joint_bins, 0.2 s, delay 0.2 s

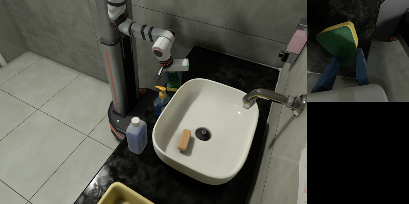R joints -17 -4 110 11 -86 -110, 309 -153 816, 12 26 -96, -94 -29 -20, 46. Torso joints 885. Camera 636 -900 1534, -33 58 -74, 87 49 0

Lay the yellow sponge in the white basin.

143 133 143 130 103 144 116 128
